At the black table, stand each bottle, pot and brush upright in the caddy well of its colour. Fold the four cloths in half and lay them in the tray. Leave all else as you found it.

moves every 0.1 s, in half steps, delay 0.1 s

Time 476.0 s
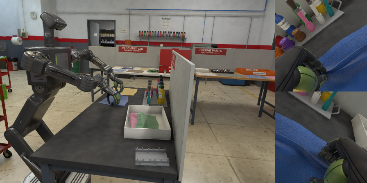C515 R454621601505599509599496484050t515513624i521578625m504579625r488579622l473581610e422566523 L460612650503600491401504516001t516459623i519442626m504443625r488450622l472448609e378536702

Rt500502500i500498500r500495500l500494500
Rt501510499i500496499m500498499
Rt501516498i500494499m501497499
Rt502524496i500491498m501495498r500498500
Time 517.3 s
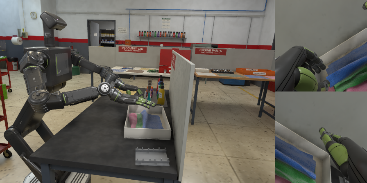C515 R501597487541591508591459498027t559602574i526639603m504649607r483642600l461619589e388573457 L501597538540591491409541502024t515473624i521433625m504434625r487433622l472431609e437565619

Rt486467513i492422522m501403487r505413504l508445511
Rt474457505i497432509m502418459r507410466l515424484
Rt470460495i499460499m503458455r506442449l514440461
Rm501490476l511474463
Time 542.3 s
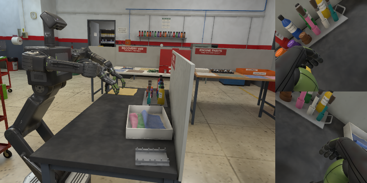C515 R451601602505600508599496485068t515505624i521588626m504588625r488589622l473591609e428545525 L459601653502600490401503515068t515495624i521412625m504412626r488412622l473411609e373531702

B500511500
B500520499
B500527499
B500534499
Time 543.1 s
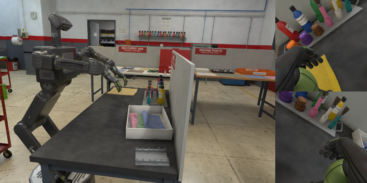C515 R454601626505600508599496485068t515505624i521588626m504588625r488589622l473591609e430545546 L462601676502600490401504515068t515495624i521412625m504412626r488412622l473411609e376531723

B500554498
B501555498
B501554499
B500553499
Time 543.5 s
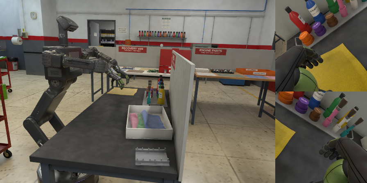C515 R458601648505600508599496484068t515505624i521588626m504588625r488589622l473591609e433545568 L466601699502600490401504516068t515495624i521412625m504412626r488412622l473411609e380531746

B500549498
B500545498
B501541499
B501535500
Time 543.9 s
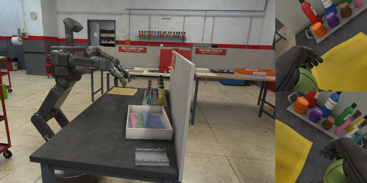C515 R461601669505600508599496484068t515505624i521588626m504588625r488589622l473591609e436545589 L470601719502599490401504516068t515495624i521412625m504412626r488412622l473411609e384531768

B500528500
B500520499
B500512499
hold
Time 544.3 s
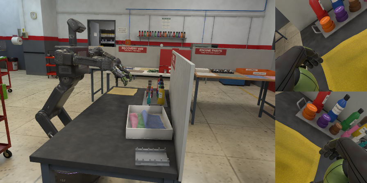C515 R463601680505600508599496484068t515505624i521588626m504588625r488589622l473591609e438545601 L472601730502599490401504516068t515495624i521412625m504412626r488412622l473411609e386532780

hold
hold
hold
hold
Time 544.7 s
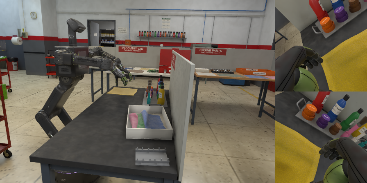C515 R463600679505600508599496484068t515505624i521588626m504588625r488589622l473591609e439545602 L472601729502600490401504516068t515495624i521412625m504412626r488412622l473411609e387532781

hold
hold
hold
hold
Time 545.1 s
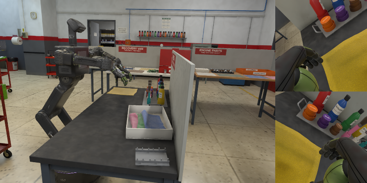C515 R463601680505600508599496484068t515505624i521588626m504588625r488589622l473591609e438545603 L472601730502599490401503516068t515495624i521412625m504412626r488412622l473411609e387531781

hold
R498508499 L498508499
R498520499e495528505 L496520499
R497534497e492548500 L495532497
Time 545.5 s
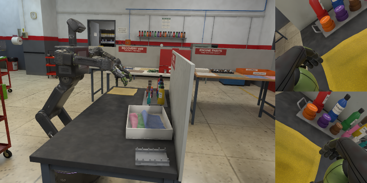C515 R463602680505600508599496484068t515505624i521588626m504588625r488589622l473591609e438545602 L472603730502600490401504516068t515495624i521412625m504412626r488412622l473411609e387532781

R497544497e488558501 L495540497
R497548497e485558500 L495546497
R497548495e484556500 L495544497
R497542495e484550500 L495538497502498501500
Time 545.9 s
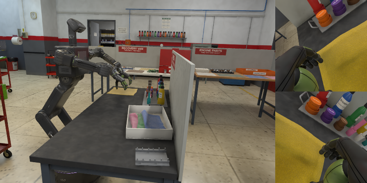C515 R463612679505600508599497484068t515505624i521588626m504588625r488589622l473591609e436557602 L471612730502600490401503516068t515495624i521412625m504412626r488412622l473411609e389534781

R497534497e486536502 L495530497
R498524499 L495524497500500500500
R498516499 L496516499
R496508499 L498508499
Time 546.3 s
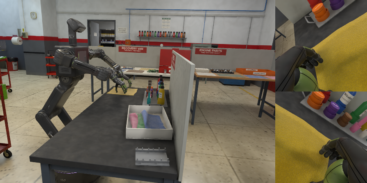C515 R462619679505600508599496484068t515505624i521588626m504588625r488589622l473591609e433565602 L470619730501600491401503516068t515495624i521412625m504412626r488412622l473411609e392536780

hold
hold
hold
R500502498 L498502499
R500508498 L498508499
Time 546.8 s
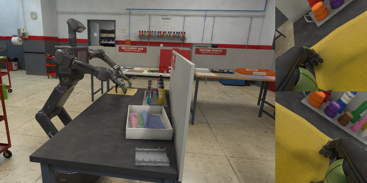C515 R462620679505600508599496484068t515505624i521588626m504588625r488589622l473591609e433565602 L470620730501600491401503516068t515495624i521412625m504412626r488412622l473411609e392537780

hold
hold
hold
R498504499500500498500 L498502499
hold
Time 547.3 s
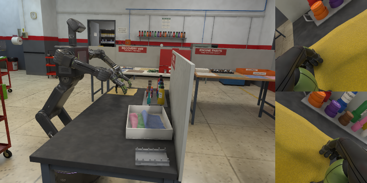C515 R462621679505600508599496484068t515505624i521588626m504588625r488589622l473591609e433565602 L470621730501600491401503516068t515495624i521412625m504412626r488412622l473411609e392537780

L498502499
hold
Lt501500501
Lm501500500
hold
L498504499
R498504499500500498500t500501501 Lm500500499
Rt500502500r500495500l500496501 L498506500t501498500i500502500m500501500r500505500l499504500
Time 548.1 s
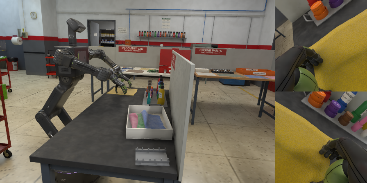C515 R462621679505600508599496484068t515505624i521588626m504588625r488589622l473591609e433565602 L470621730501600491401502516068t514494625i521412625m505412625r488412622l473411609e393538780

Rt500507500i500498500m500499500r500494500l500494500 Lt501491500i500505500m500503500l499504500
Rt500512500i500495500m500497500 Lt501483499i500509500m500505500l500503500
Rt501516500i500493500m500496500 Lt501480499i500510500m500506500r500503500l500501499
Rt501516499i500492500m500495500r500497500l499499500 Lt501483498i500509499m500507499r500505500l499502498
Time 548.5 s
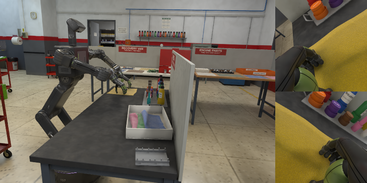C515 R462621679505600508599496484057t515513625i521584626m504586625r488583622l473584609e433565602 L470621730501600491401502516051t515484624i521420625m505416625r488417622l474418611e393538780

R501506496t500511499m500494500r500495500l500496500 Li500507499m500508499r500509500l499505498
R501506496500500498500i500495499m500494499r500493500l500494500 Lt500497500i500505500m499508500r500510500l499508498
Rt499501500m500494500r500493500l500493500 Lt499501500r500509499l500506499
Rt499499500i500498500r500494500l500494500 L498502499t499503501m500504501r500507499l500505500
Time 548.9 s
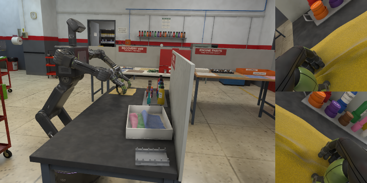C515 R462621679506599508599496484041t516522624i521577625m504579625r488577622l473579609e433565602 L470621730501600491401503516034t516475623i521428625m504424625r488427622l473426609e393538780

Li500501500l500503500
Rt499496500i500501500m500500501r500501500l500501500e497510503 Lt500505501i500498500m500499500r499499500l500499500
Rt499492501i500504500m500503500r500506500l500505500 Lt500509501i500493500m500495500r499491501l500492500
Rt499490501i500506500m500505500r500509500l500509500e494514501 Lt500512501i500490500m500492500r500488500l500487500
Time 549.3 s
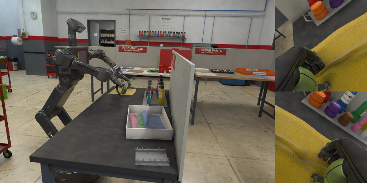C515 R462621679506599508599495484041t516521623i521577625m504577625r488574622l472576609e433566602 L470621729502600491401503516035t515476623i521427625m504426625r488430621l473427609e393538780

Rt499490501 Lt499513501m500492501r500489500
Rt499490500m500504500 Lt499512501m500494501
Rt498491500 Lt499511500m500496500
Rt498492500 Lt499509500m500497500
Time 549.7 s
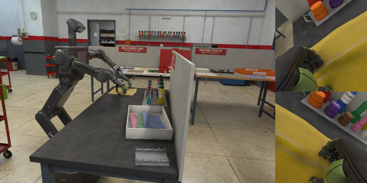C515 R462621679506599508599495484053t516514624i521582625m504583625r488582622l472584609e432567602 L470621729501600491401503516053t515486624i521418625m504418625r487418622l472416609e393538780

Rt499498501r500497500l500497500 Lt499505500i500501500m499500500r500502500l500502500
Rt499506500i500498500m500499500r500495500l500495500 Lt500495500i500502500m500501500r500506500l500505500
Rt500512500i500495500m500498500 Lt500488500i500504500m500503500
Rt500515499i500493500m500496500 Lt501482499i500507500m500504500
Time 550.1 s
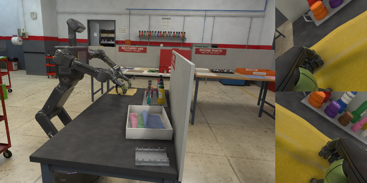C515 R462621679506599508599496484052t515514624i521580625m504583625r488578622l472580609e432567602 L470621729501600491401502516055t515488624i521420625m504417625r487422622l472420609e393538780

Rt500512499r500498500l500499500 Lt501482498m500504500r500501500
Rt500506499m500496500r500497500l500497500 Lt501489499i500505500m500504500r500503500l500503500
Ri500498500m500496500r500495500l500495500 Lt500496500i500504500m500505500r500505500l500506500
Rt499499501 Lt499501501i500502500m500505500r500506500l500506500
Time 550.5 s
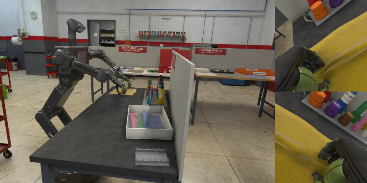C515 R462621679506599508599495484037t516525623i521575625m504579625r488576622l472578609e432567602 L470621730501600491401503516034t516472623i521426625m504421625r487424622l472422609e393538780

Rt499498501r500497500l500497500 Lt499502501r500505500l500505500
Rr500498500l500498500 Li500501500m500503500r500504500l500504500
Rm500499500r500497500l500498500 Lr500503500l500503500
Rm500498500l500498500 Lm500502500l500502500
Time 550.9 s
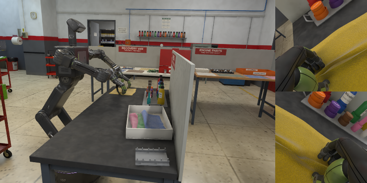C515 R462621679506599508599495484035t516525623i521574625m504577625r488571622l472573609e432567602 L470621729502600491401503516030t516472624i521428625m504425625r487431622l472429609e393538780

Rt500503500i500497500m500497500 Lt499503500
R498504499500500498500t500505499i500496499 Lt499504500i500502500m500503500r500498500l500498500
Rt500512498i500493499m500496500l500499500 Lt499501500i500501500m500500501r500501500l500501500
Rt501517495i500490498m500494499r500499500l500498500 Lt500495499i500503499m500501500r500501500
R499504496t501519494i500489498m500493499r500498500 L498504500500500498500t501487497i500507498m500502499
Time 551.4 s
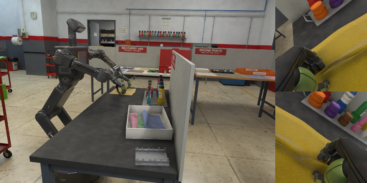C515 R462621679507599508599495484027t516530623i521570625m504574625r488570622l472572609e432567602 L470621729502600491401503516029t516473623i521430625m504427625r487431622l472429609e393538780

Rt501515495i500490498m500493499r500496500l500497500 Lt502479494i500511498m500505499
Rm500494499r500496500l500496500 Lt502476492i500513497m500506499
Rt500507498i500494499m500495500r500496500l500495500 Lt502482493i500510497m500506499r500502500l500502500
R498502499500500498500i499493499m500495500r500497500 Lt501487495i499510497m500506499r500503500l500504500
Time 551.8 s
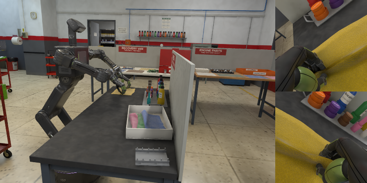C515 R462621679507599508599494484004t517545619i521561623m504566623r488566622l472569609e432568602 L471622730503600490401504516006t517456619i521439623m504432623r487433621l472430609e393538780

Rt501509497i499492498m500495500r500497500l501497500 Lr500504500
Rt501511496i499490497m500495499r500497500l501497500 Lt501487494i499511497m500505500l500503500
Rt501513495i500489497m500495499r500497500l500497500 Lt501486493i500513496r500503500l500503500
Rt501515493i500487496m500494499l500497500 Lt501485493m500505499
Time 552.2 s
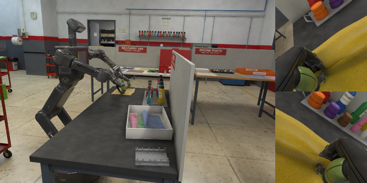C515 R463621679508599508598493484002t517545620i520561624m504563624r488562622l473564609e432567602 L471622729503600490401504516003t517455620i520438624m504435623r487436621l472434609e393538780

Rt501515493r500498500 Li500513496m500505499r500502500l501502500
Rt502516492i499486495m500495499r500498500l500498500 Lt501484493i500514496m500505499r500502500l501502500
R499502496500500500500r500498500l500498500 L498502499501500498500m500506499r500502500
Rt502517492i500485495m500495499r500498500 Lt501483492r500502500
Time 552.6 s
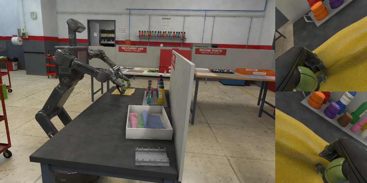C515 R462621679508599508598493484000t517546620i521561625m504561624r488560622l472561609e432567602 L471622729503599490401504516003t517455620i521438624m504436624r487438622l473437609e393538780

Ri500485495 Li499515495r500503500l500502500
Rm500495499r500498500l500499500 Lt501482491m500506498
Rt501518491i499484494m500494498l500498500
Li499516494
Lm501506498
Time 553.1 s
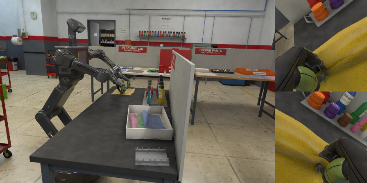C515 R463621679509599508598493484000t517546620i521561625m504559624r488557622l472558609e432567602 L471622729504599491401506516002t517455621i521439625m504437624r487441622l473440609e392538780

hold
L498502500500498502500
hold
hold
R498496499i499483494 L496496499
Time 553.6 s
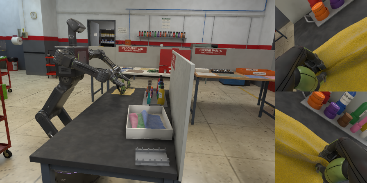C515 R463621679509599508598493484000t517546620i521561625m504559624r488557622l472558609e432567602 L471621730504600491401505516002t517455621i522439625m504437624r487441622l473440609e393538780

R497488497 L496488499
R498480499r500499500 L498478499t501481491r500501500l500501500
R498472499t501519491m501494498 L500472498m500507498
R498468499500500498500 L500468498500502498500
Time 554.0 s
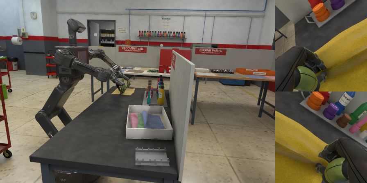C515 R463618679508599508598493484000t517546621i521561625m504559624r488556622l472558609e433566602 L471619730503600491401505515002t517455621i522439625m504437624r487441622l473440609e392537780

R501466496l500499500 L500464498r500501500
R501464496500500498500t501520490i499482493m500493497r500499500 L501464496500500498500i498517494
R503464495500500498500 L501464496499500496500
R503464497499500496500 L503464495i499517494
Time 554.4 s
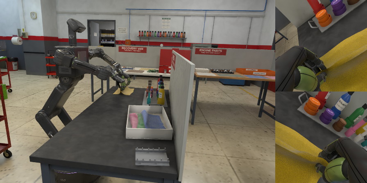C515 R463611679510599507598492484000t518546621i522561626m504559624r488555622l472557609e434563601 L471612729505599490401506516002t517455621i521438625m504438625r487442622l473441609e390535781

R503464497 L503464495499500496500t502480490m500507497r500501499l500501500
R501464498500500498500e502490501 L503464495499500496500i500517494
R501464496500500498500e504486501 L501464498501500496500
R501464496499500496500e509472502 L501464498r500501500
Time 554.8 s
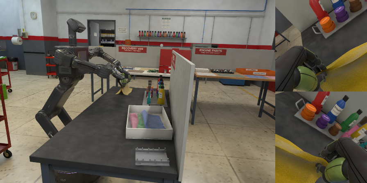C515 R464604678511599507598490484000t518546621i522561626m504559624r488555622l472557609e435560601 L473604729508599490402509516002t517455621i521438626m504438625r487443621l473441609e388532781

R503466495e511462501 L501464496499500496500i499518493
R501466498500500498500e509466502 L501466496
R501470498e506476499 L501468498500500498500
R499472496500500498500e504478501 L501472498500500498500
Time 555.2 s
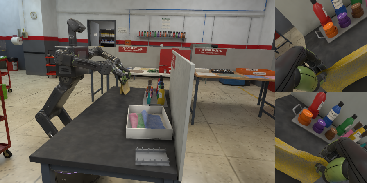C515 R465597678513599506598488484000t518546621i522561626m504559624r488555622l472557609e437553601 L473597728510599490402511516002t517455621i521439626m504438625r487443622l473442609e386531781

R501474496e504474501 L501474496499500496500
R501478498501500498500e505472503 L501478496
R501482498e504474501 L499480496501500498500
R499484496500500498500 L500484498
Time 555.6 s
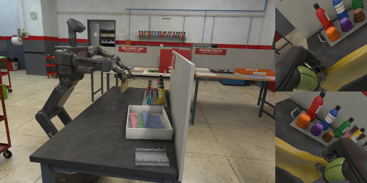C515 R466593677515599507598487484000t518546621i522561626m504559624r488555622l472557609e438547601 L474593728511599489402513516002t517455621i521439626m504438625r487443622l473442609e385530781

R497486497 L500486498
R498490499
hold
L498496499
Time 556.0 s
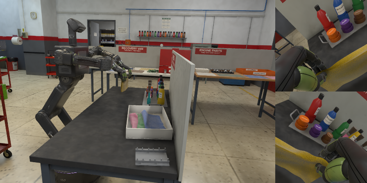C515 R466590677515599506598486484000t518546621i522561626m504559624r488555622l472557609e439545601 L474591728512599490402513516002t517455621i521439626m504438625r487443622l473442609e384529781

hold
hold
hold
hold
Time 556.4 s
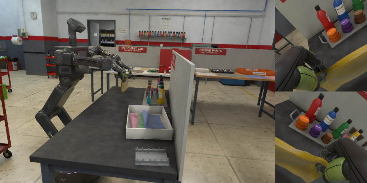C515 R466590677515599506598486484000t518546621i522561626m504559624r488555622l472557609e439545601 L474590728512599490402513516002t517455621i521439626m504438625r487443622l473442609e384529781

hold
hold
hold
hold
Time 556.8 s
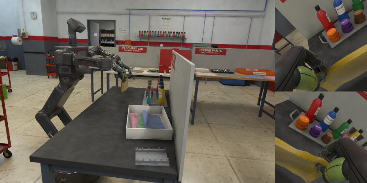C515 R466590677515599506598486484000t518546621i522561626m504559624r488555622l472557609e439545601 L474590728512599490402513516002t517455621i521439626m504438625r487443622l473442609e384529781

hold
hold
hold
B500499500
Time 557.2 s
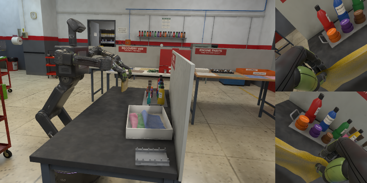C515 R466590677515599506598486484000t518546621i522561626m504559624r488555622l472557609e439545601 L474590728512599490402513516002t517455621i521439626m504438625r487443622l473442609e384529781

B500494500
R497498497 B500484500
B501473500
B501463500
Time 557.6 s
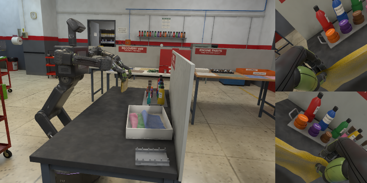C515 R466591674515599506598486484000t518546621i522561626m504559624r488555622l472557609e438545597 L474591725512599489402513516002t517455621i521439626m504438625r487443622l473442609e384529778

B501454500
B501446500
B501440501
B502436501
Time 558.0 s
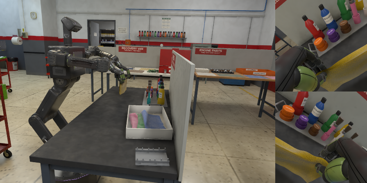C515 R463590652515599506598486484000t518546621i522561626m504559624r488555622l472557609e436545578 L471590703512599490402514516002t517455621i521439626m504438625r487443622l473442609e382530760

B502434500
B502433500
B501434500
B501436501
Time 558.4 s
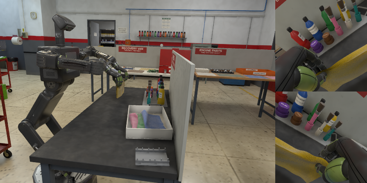C515 R460590623515599506598486484000t518546621i522561626m504559624r488555622l472557609e433545550 L468590674512599490402513516002t517455621i521439626m504438625r487443622l473442609e378529731

B501441501
B501447500
B501454500
B501462500
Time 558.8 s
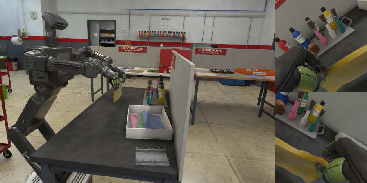C515 R456590599515599507598486484000t518546621i522561626m504559624r488555622l472557609e429545525 L464590650512599490402513515002t517455621i521439626m504438625r487443622l473442609e374529706

B501473500
B501483500
B500493500
hold
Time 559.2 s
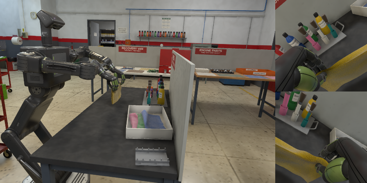C515 R455590588515599507598486484000t518546621i522561626m504559624r488555622l472557609e428545513 L463590639512599490402513515002t517455621i521439626m504438625r487443622l473442609e373529693

hold
hold
hold
hold
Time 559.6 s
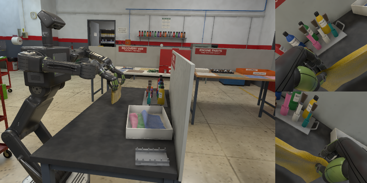C515 R455591589515599506598486484000t518546621i522561626m504559624r488555622l472557609e428545512 L463591640512599489402513515002t517455621i521439626m504438625r487443622l473442609e373529693

hold
hold
hold
hold
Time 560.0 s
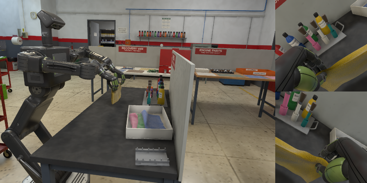C515 R455590589515599506598486484000t518546621i522561626m504559624r488555622l472557609e428545512 L463590639512599490402513515002t517455621i521439626m504438625r487443622l473442609e373529693

hold
hold
R499496488 L497494488
R499494480500500498500 L498492478500500498500
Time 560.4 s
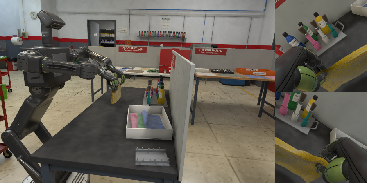C515 R455590589515599506598486484000t518546621i522561626m504559624r488555622l472557609e428545512 L463590639512599490402513515002t517455621i521439626m504438625r487443622l473442609e373529693

R499492471500498498500 L498492469499498496500
R501492465499498496500 L497492466
R501490456501498496500 L496490460501498496500
R500488451501498496500e501478454 L496490453
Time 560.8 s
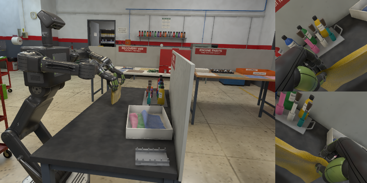C515 R456589582517598506598484485000t518546621i522561626m504559624r488555622l472557609e428544506 L463589633514598489402515514002t517455621i521439626m504438625r487443622l473442609e376531692

R502488444499498496500e500464451 L497488447499498496500
R503486439499498496500 L497486441499498494500
R503484431499498494500 L497486433500498494500
R504484427499496494500 L498484428500496494500m501508497
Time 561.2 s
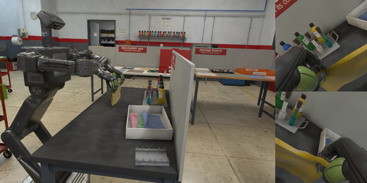C515 R457587570520598506597481487000t518546621i522561626m504559624r488555622l472557609e428538495 L464587621518598489403519513002t517455621i521438626m504438625r487443622l473442609e383537691

R505484422499496494500 L498484426499496494500
R505484422499496494500 L499484424498498492500
R505484424499498494500 L501484425500498492500
R508486426500498494500 L504486427500496494500e578538449
